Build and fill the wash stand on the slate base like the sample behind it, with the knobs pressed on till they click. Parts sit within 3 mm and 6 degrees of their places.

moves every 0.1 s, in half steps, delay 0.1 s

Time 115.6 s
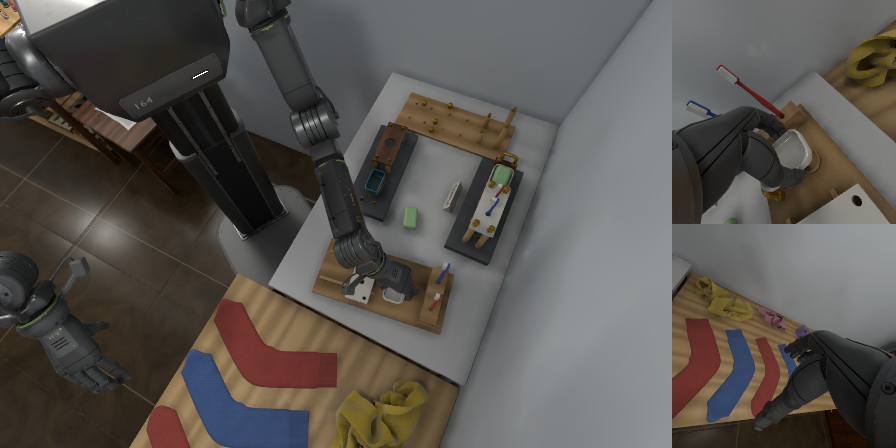C566 R394660268500600500554500416081t513490603i518589604m503590605r489590602l476588586e329566309 L520722308501600499406501534048t513490605i520430606m506430606r492465548l482466543e477668390

L502442633502502500500
L503456639502502500500
L503466641502502502500e488522624
L502474644502504502500e471518620
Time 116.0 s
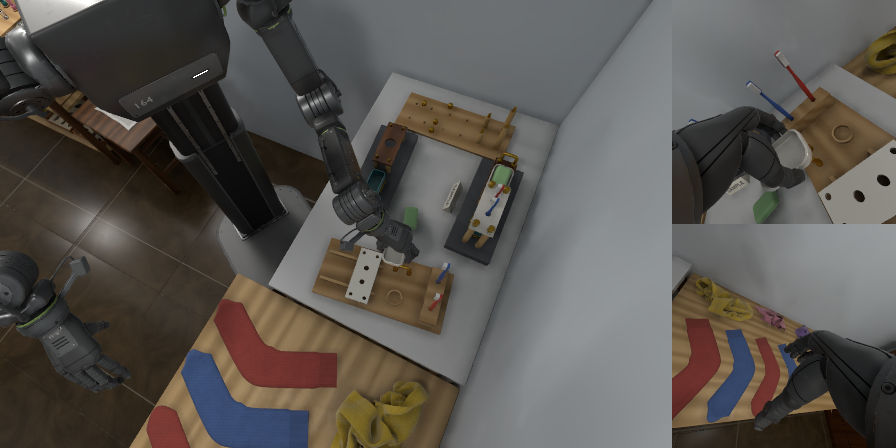C566 R394660268500600500554500416081t513490603i518589604m503590605r489590602l476588586e329566309 L520711329501600499406501535048t513490605i520430606m506430606r492465548l482466543e478675412

L504478645e465510621
L504484647e473496628
L504490647502502500500
L502496648
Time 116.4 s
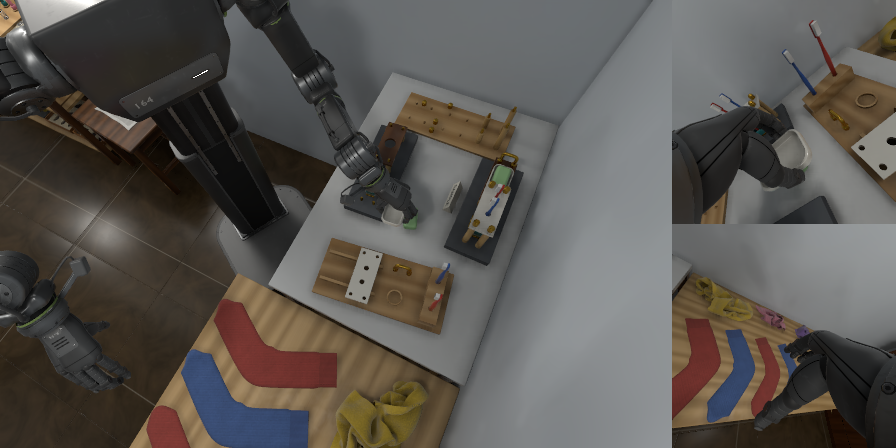C566 R394660268500600500554500416081t513490603i518589604m503590605r489590602l476588586e329566309 L521707353500600499407501537048t513490605i520430606m506430606r492465548l482466543e474677433

L502500648502502500500
L504504647502502502500
L504508645
L504514643500502500500
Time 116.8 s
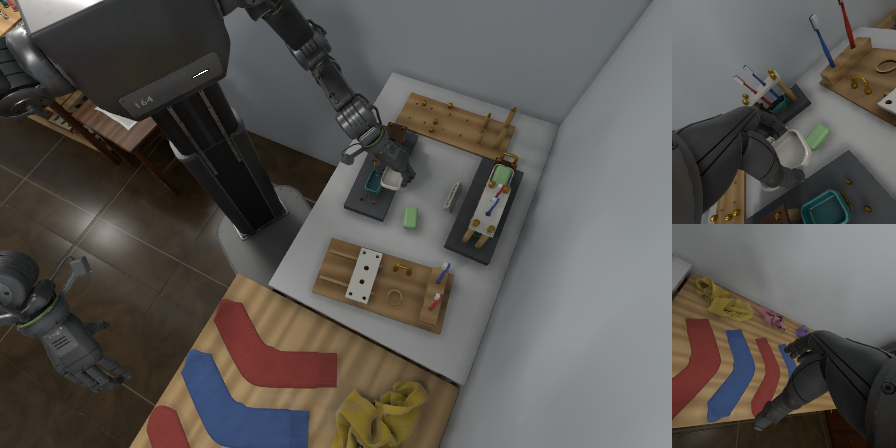C566 R394660268500600500554500416081t513490603i518589604m503590605r489590602l476588586e329566309 L521707377500600500407500538048t513490605i520430606m506430606r492465548l482466543e470671456

L501522638500502500500
L501528630
L501534605502502500500e471442568
L502540573t502488498i499506499r500499499l500499499
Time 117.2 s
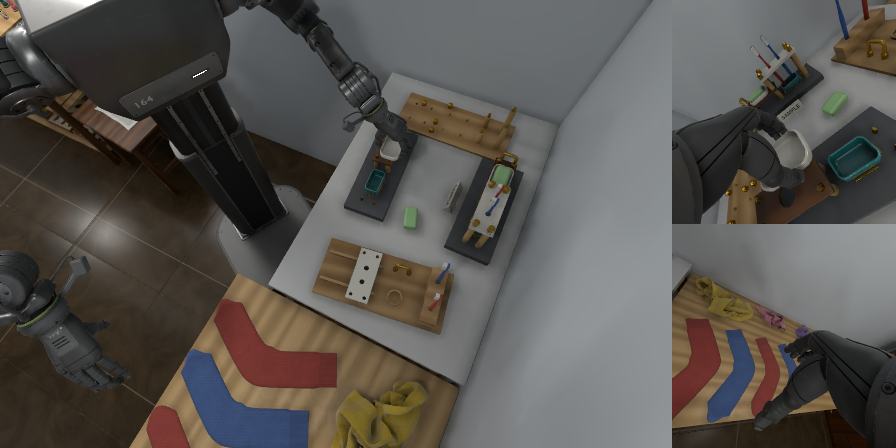C566 R394660268500600500554500416081t513490603i518589604m503590605r489590602l476588586e330566309 L522710401500600499408500539048t513490605i520430606m506430606r492465548l482466543e462659475

L501536542
L501526518
L499516508
hold
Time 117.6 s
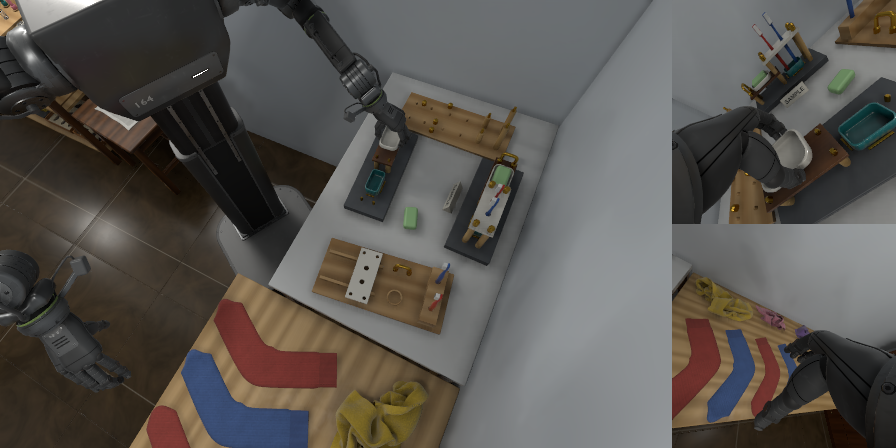C566 R394660268500600500554500416081t513490603i518589604m503590605r489590602l476588586e330566309 L522716410500600500408500540048t514490604i519430605m506430606r492464547l482465543e460655481

hold
hold
Lt499487499
hold
hold
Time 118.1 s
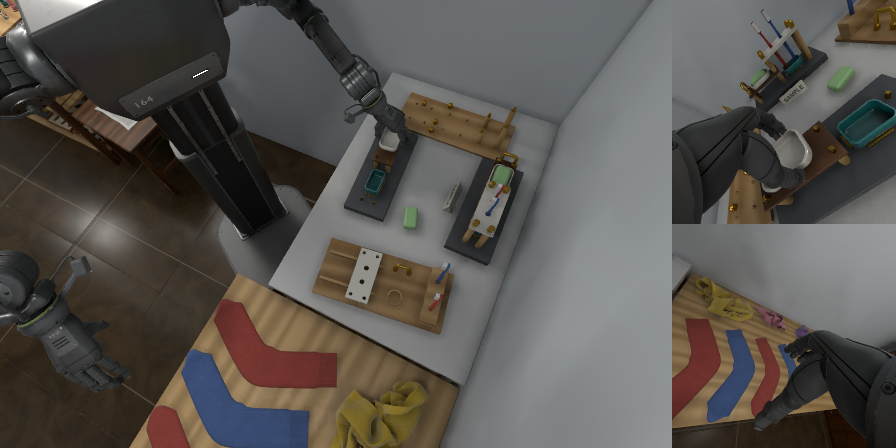C566 R394660268500600500554500416081t513490603i518589604m503590605r489590602l476588586e330566309 L522717410500600500408500540048t514490604i519430605m506430606r492464547l482465543e459655480

hold
L498500500
L498500498
hold
hold
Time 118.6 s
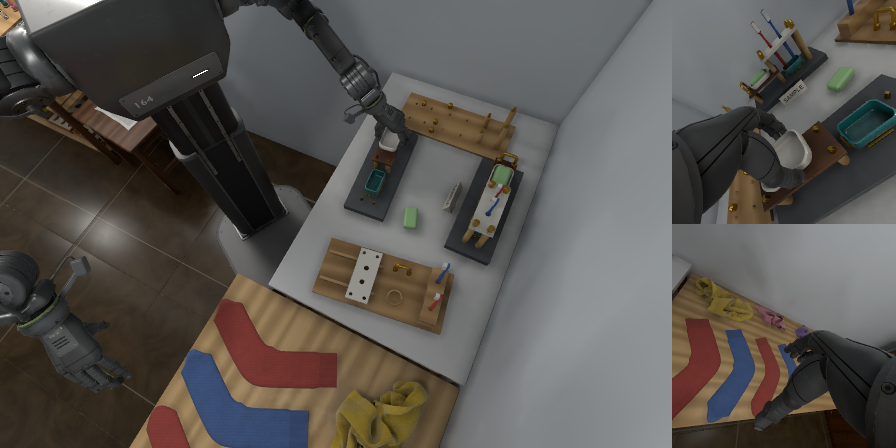C566 R394660268500600500554500416081t513490603i518589604m503590605r489590602l476588586e330566309 L522717410500600500408500540048t513490604i519430605m506430606r492464547l482465543e459655480

hold
hold
L496500503500502498500
L494502503502504498500
L494506503
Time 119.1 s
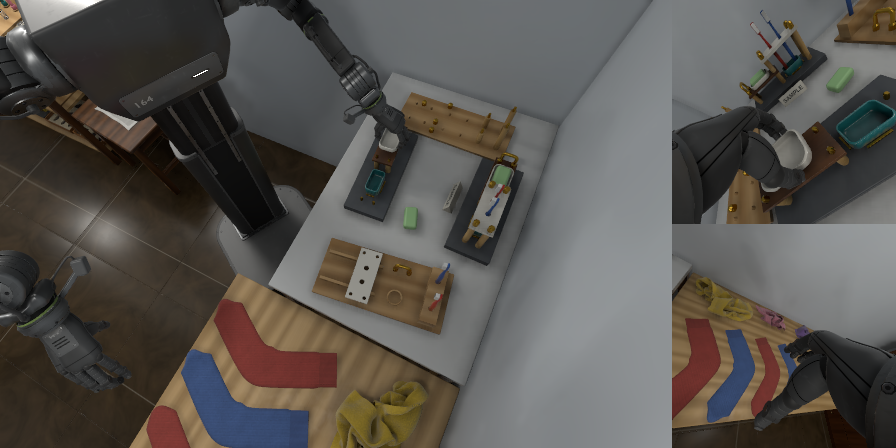C566 R394660268500600500554500416081t513490603i518589604m503590605r489590602l476588586e330566309 L522718410500600500408500540048t513490604i519430605m506430606r492464547l482465543e459655480

L496510503
L498514500
L498514500
L498514500
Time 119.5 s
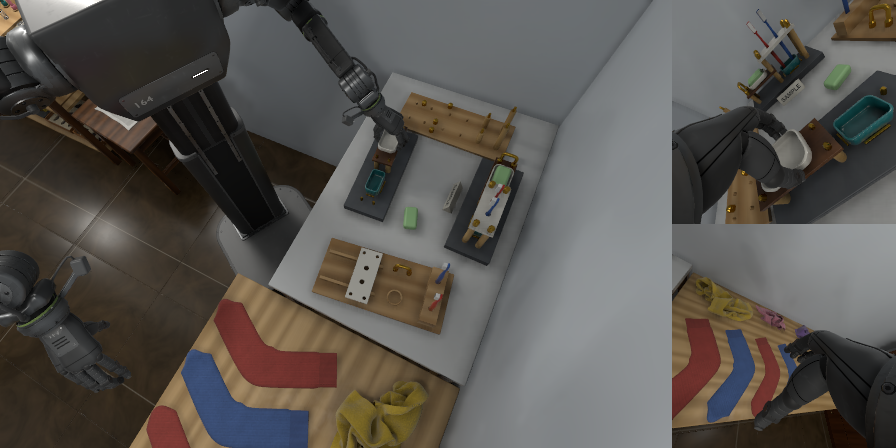C566 R394660268500600500554500416081t513490603i518589604m503590605r489590602l476588586e330566309 L521719410501600501409500541048t513490604i519430605m506430606r492464547l482465543e459656480

L500512502
L500508502
hold
hold
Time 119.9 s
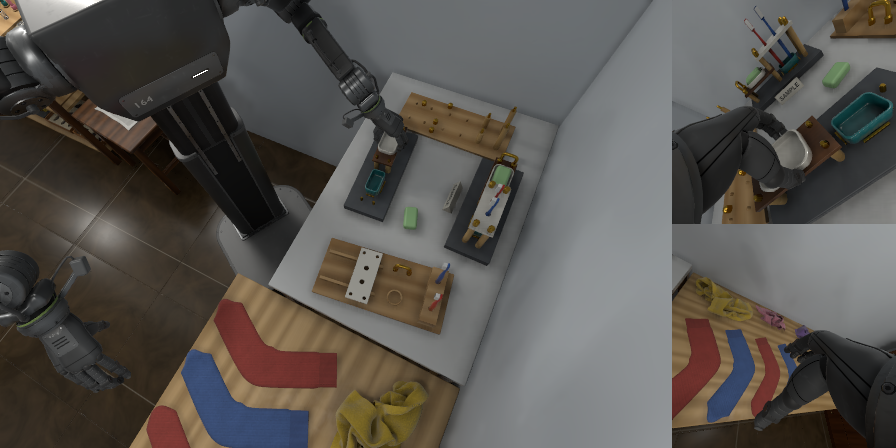C566 R394660268500600500554500416081t513490603i518589604m503590605r489590602l476588586e330566309 L521721410501600501409500541048t513490604i519430605m506430605r492464547l482465543e458656479

hold
L500500502t500490499i500504500m500505499
Lt500497500i500501500m500502500
L498498502t500501500i500499500m500499500
L498496502t500501500i500499500m500499500
L498488502t500502500i500498500m500498500
L500476502t500502500i500497500m500497500
L500460498498504498500t500505500i500495500m500495500r500500501l500500501
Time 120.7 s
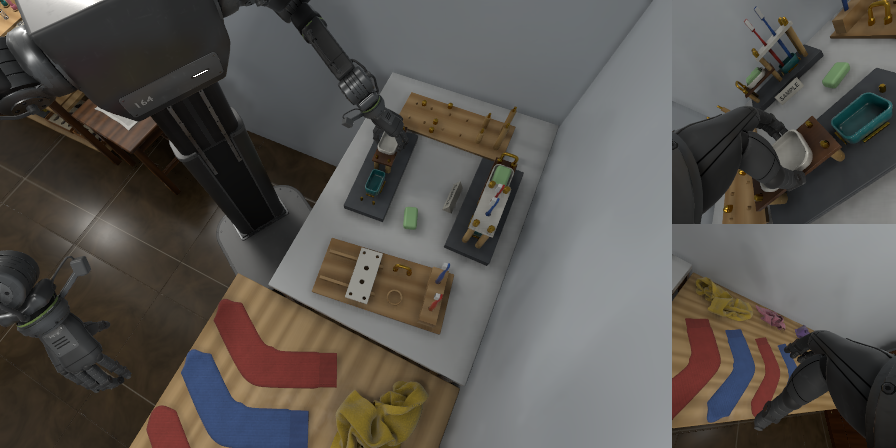C566 R394660268500600500554500416081t513490603i518589604m503590605r489590602l476588586e330566309 L521721410501600501409500541052t513493604i520428605m506428605r492464547l482465543e458656479

L500448490498510498500i500497500m500497500r500502503
L502448465496522499500r500501505l500501503
L506454440496532499500t500496500i500503500m500503500r500501507l501502507
L509466417493542497500t500490500i500509500m500509500
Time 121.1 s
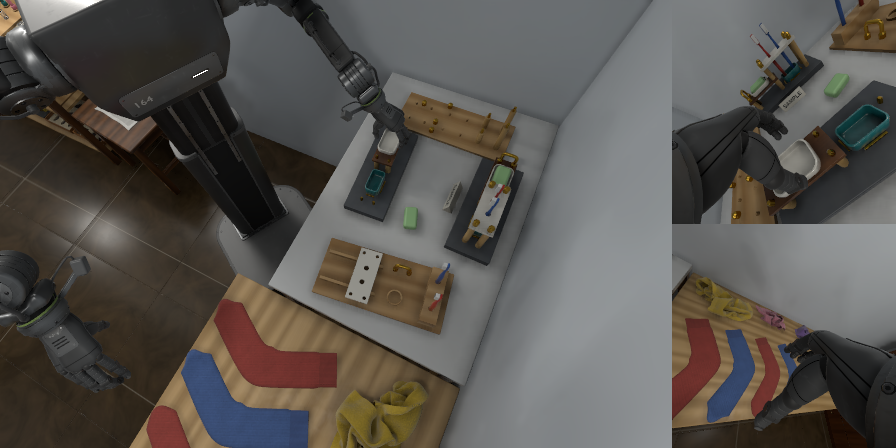C566 R394660268500600500554500416081t513490603i518589604m503590605r489590602l476588586e330566309 L521713408502600500411501546060t513497605i520424605m506425605r492466550l481465544e461653482

L509476405491546497500t500488500i500512500m500512500
L508484403491548497500t500489500i500512500m500512500e599486473
L508490403491548497500t500490500i500511500m500511500
L507494408491550497500t500495500i500505500m500506500
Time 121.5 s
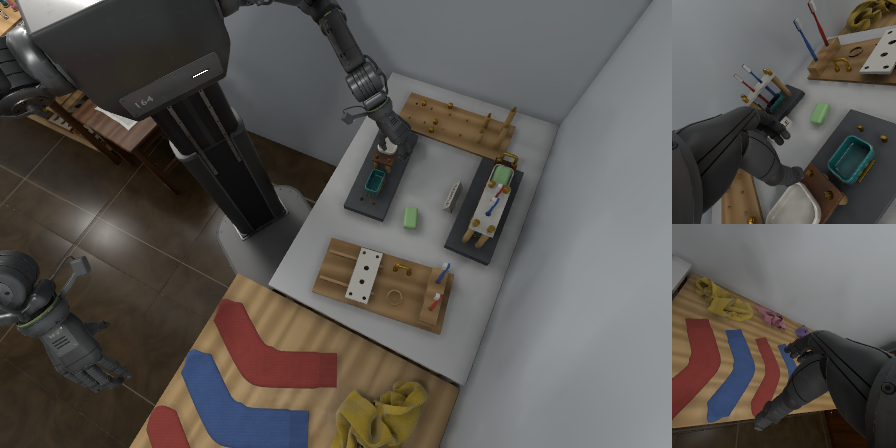C566 R394660268500600500554500416081t513490603i518589604m503590605r489590602l476588586e330566309 L523708393503600496425505566037t513485605i520436605m506436606r492466555l482467550e475652479

L507496410489550498500t500497500i500504500m500504500
L506498412489550498500i500501500
L508500414489548498500t500494499i500504500m500504499r500500499l500500499
L508504414491548497500t500499500i500501500m500501500r500500501l500501500
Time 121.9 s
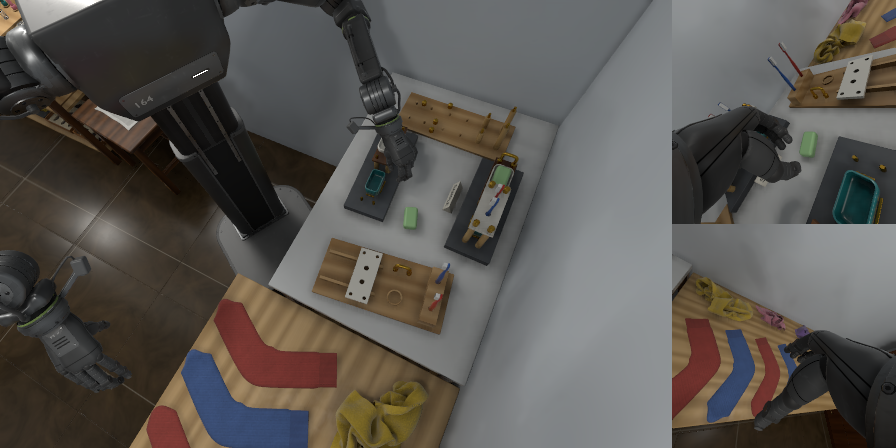C566 R394660268500600500554500416081t513490603i518589604m503590605r489590602l476588586e330566309 L524708375502599490451510586024t513480605i520443605m506444606r492466555l482467550e496648469

L508504414491548497500t500499500m500499500r500500501l500501500
L508506414491548497500l500500501
L508506414489548498500
L510510411489548498500
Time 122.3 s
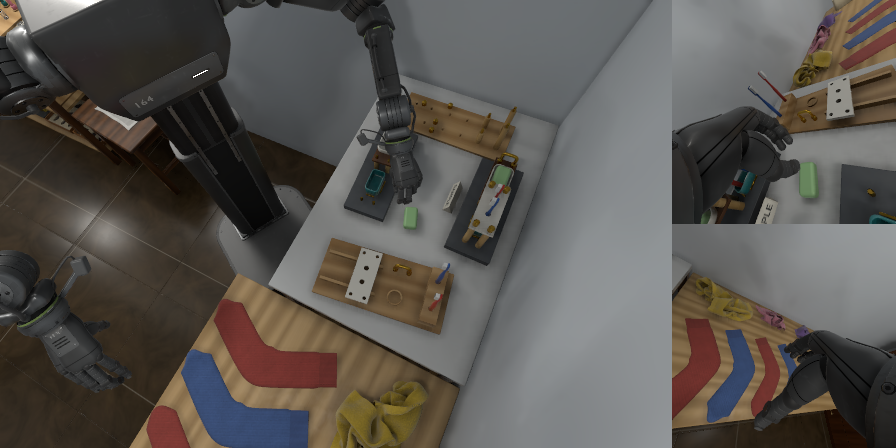C566 R395660268500600500554500416081t513490603i518589604m503590605r489590602l476588586e329566309 L525709362500599486473514595021t513478604i520444605m506444605r492466556l482468550e506645460

L511512409489548496500
L512516401491548495500e515536394
L511520395491548495500
L507526393491548497500
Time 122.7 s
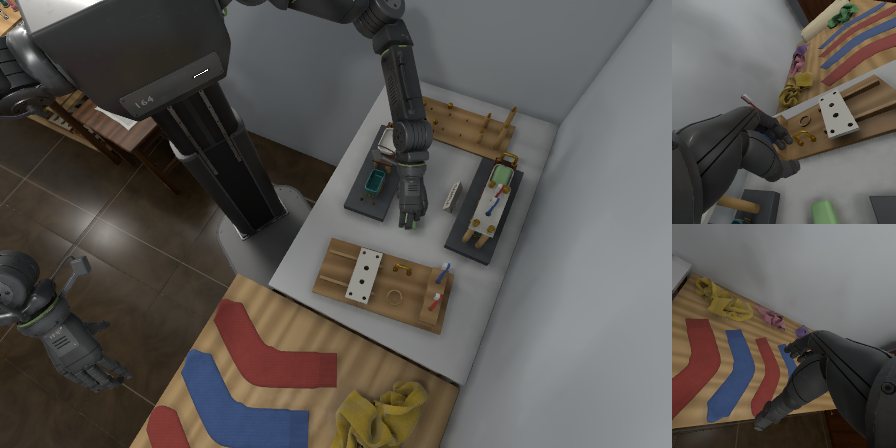C566 R395660268500600500554500416081t513490603i518589604m503590605r489590602l476588586e329566309 L527711346497598481501519598022t513478604i520444605m506443605r492466556l482467551e513646444

L502532400489544498500
L497536423491536497500
L496536450493526497500
L496528476
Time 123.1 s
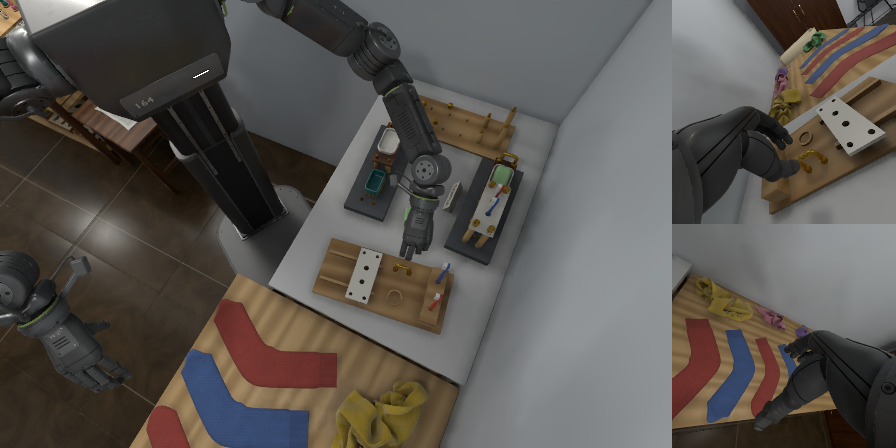C566 R395660268500600500554500416081t513490603i518589604m503590605r489590602l476588586e329566309 L528717329492597478526524594022t513478604i520444605m506443605r492466556l482467551e509655423

L497518492
L498508500
L500504502
hold
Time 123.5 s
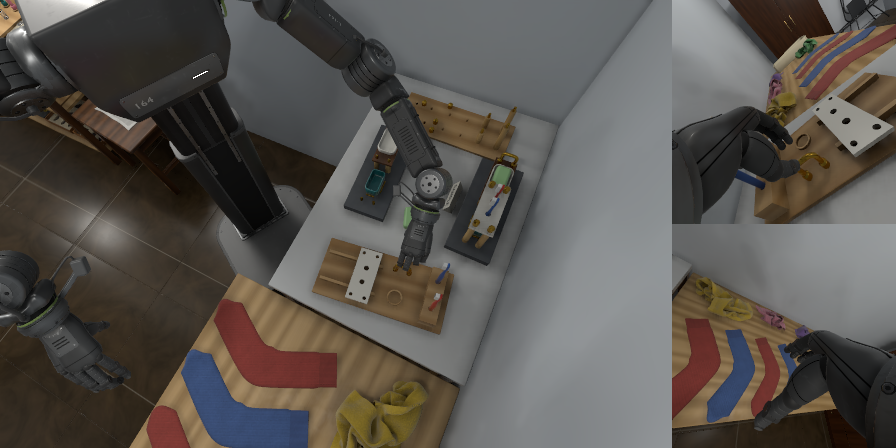C566 R394660268500600500554500416081t513490603i518589604m503590605r489590602l476588586e329566309 L527721326492597477532525592022t513478604i520444605m506443605r492466556l482467551e507657416

hold
hold
hold
hold
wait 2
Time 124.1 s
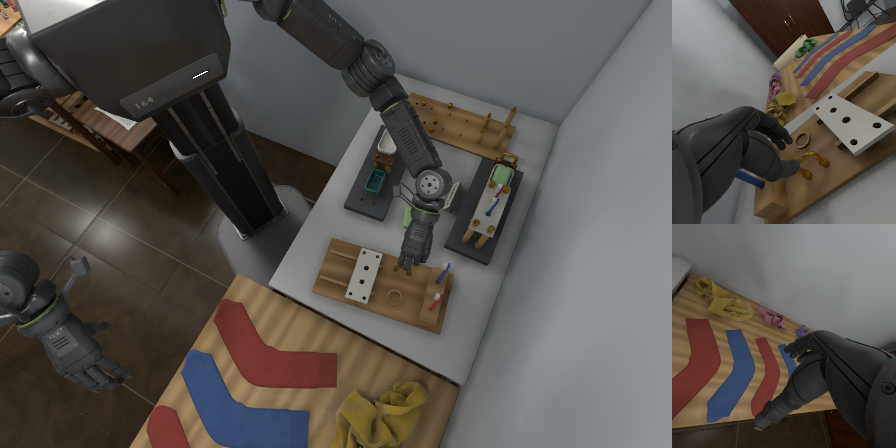C566 R394660268500600500554500416081t513490603i518589604m503590605r489590602l476588586e329566309 L527721326492597477532524592022t513478604i520444605m506443605r492466556l482467551e507657416

L498506500
L496516499
L495530495
L495538493
L497538492
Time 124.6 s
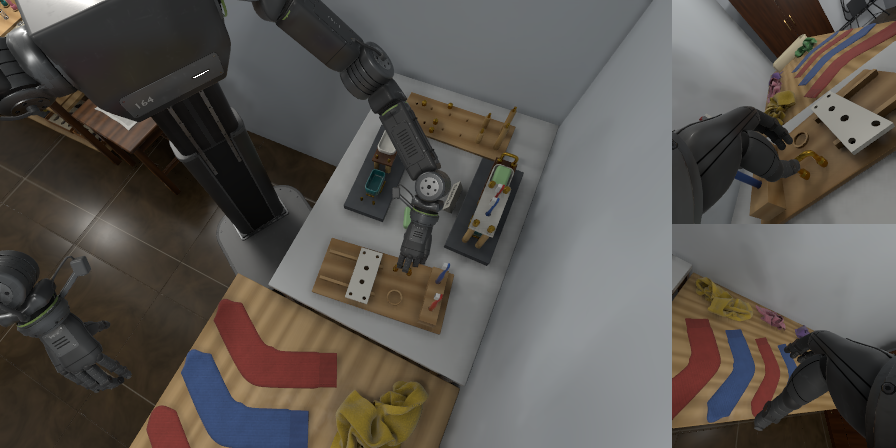C566 R394660268500600500554500416081t513490603i518589604m503590605r489590602l476588586e329566309 L527724325492597477532524592022t513478604i520444605m506443605r492466556l482467551e506658414

L497532494
L497520496
hold
hold
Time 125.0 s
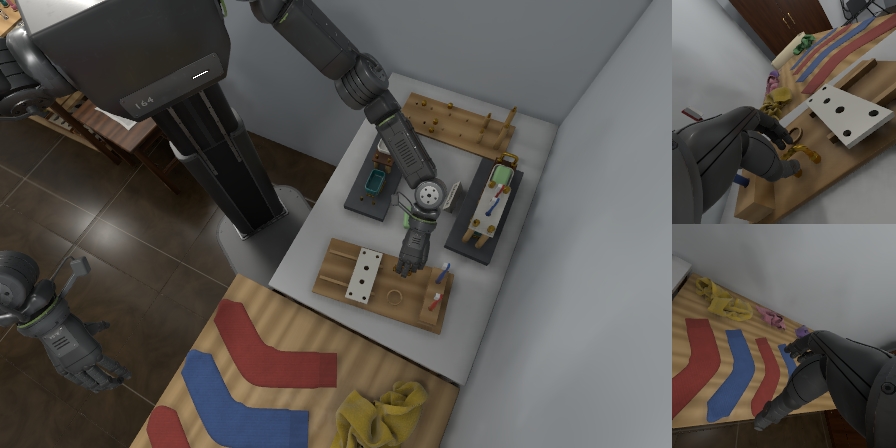C566 R394660268500600500554500416081t513490603i518589604m503590605r489590602l476588586e329566309 L527730324492597477532525592022t513478604i520444605m506443605r492466556l482467551e503659409

Lt500497500i500503500m500503500
Lt500495500i500505500m500506500
Li500505500
Lt500495500i500505500m500506500
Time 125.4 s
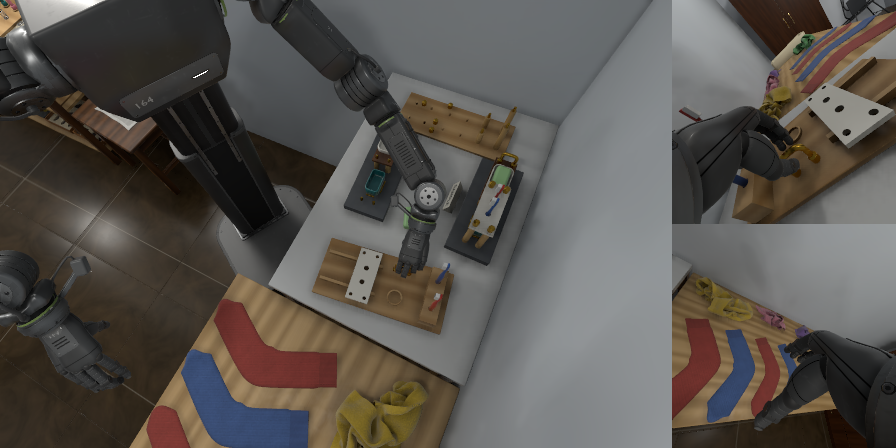C566 R394660268500600500554500416081t513490603i518589604m503590605r489590602l476588586e329566309 L527730324492597477532524592017t513475605i520446605m506446606r492466556l482467551e502659408

Lt499496500i500505500m500506500
Lt499496500i500505500m500506500
Li500506500
Lt500498499i500502499m499502499l500500499
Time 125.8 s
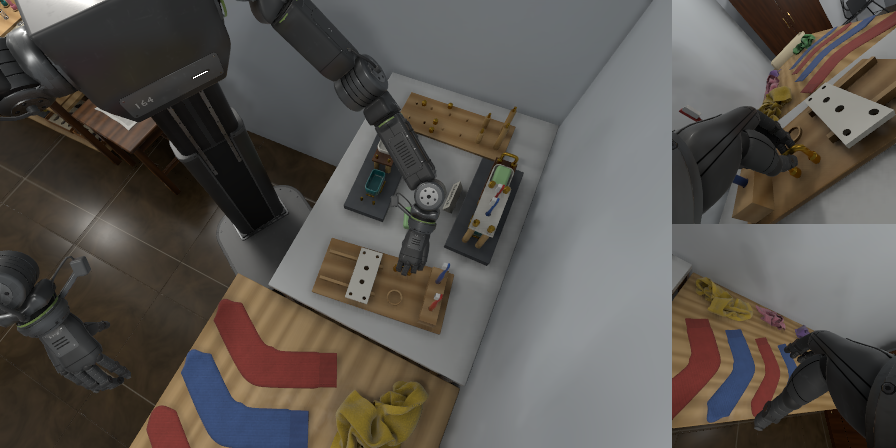C566 R394660268500600500554500416081t513490603i518589604m503590605r489590602l476588586e329566309 L527730324492597477532524592007t513471605i520452606m506453606r492466556l482467551e502659408

Lt501493498i499503499m499504498r500500499
Lt501489496i499503498m499505497r500500497l501500498
Lt501490497l501500498
Lt501490497i499504498r500500497l501500498
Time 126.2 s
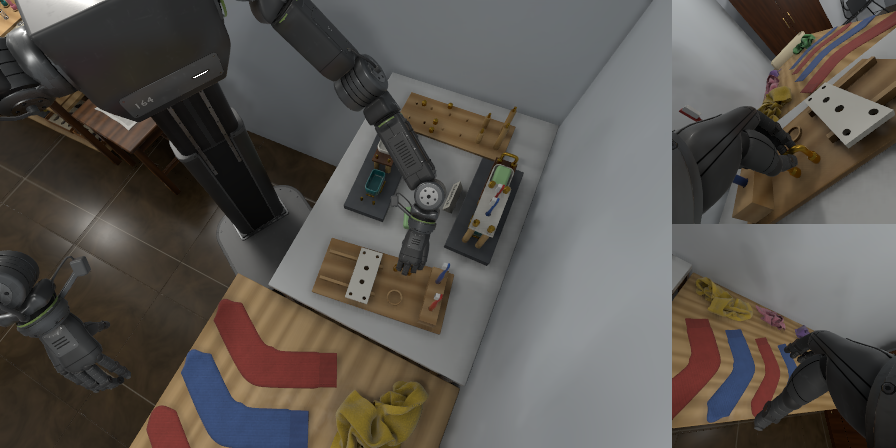C566 R394660268500600500554500416081t513490603i518589604m503590605r489590602l476588586e329566309 L527730324492597477532524592005t513471605i520453606m505454606r492466555l482467549e503659408

Ll500500498
Lr500500498l500500498
hold
Lr500500498l500500498
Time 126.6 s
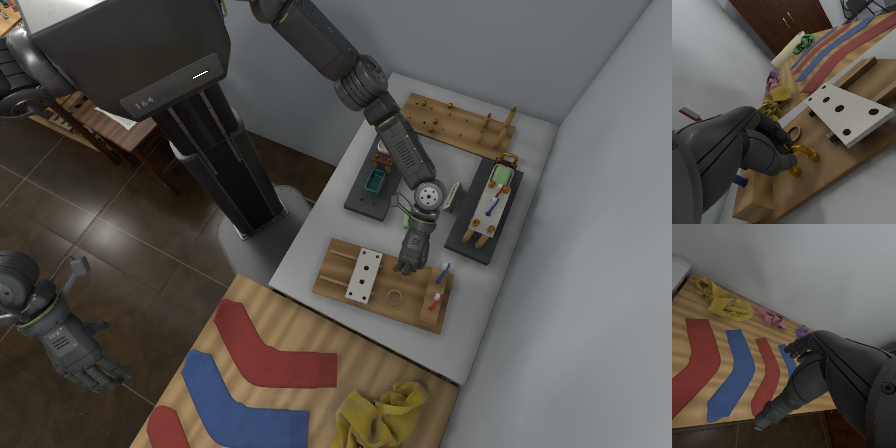C566 R394660268500600500554500416081t513490603i518589604m503590605r489590602l476588586e329566309 L527730324492597477532524592004t513470604i520453605m505454605r492466551l482467546e502659408

hold
L498496502t500491497r500500498l500499498
L498494502
L498490502
L498486502r499499499l500499499
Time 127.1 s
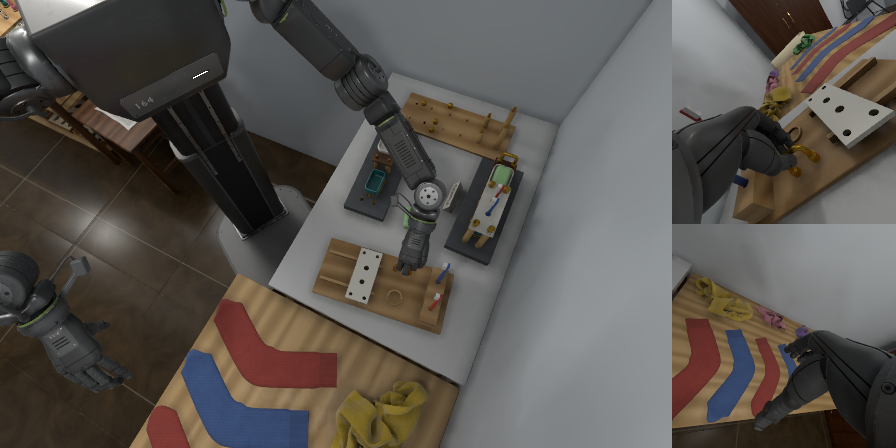C566 R394660268500600500554500416081t513490603i518589604m503590605r489590602l476588586e329566309 L527730324492597477532524592004t512470604i520453605m505454605r492466549l482466544e503659409

L498482502
L498480502
L499476504
L499472506r500499499
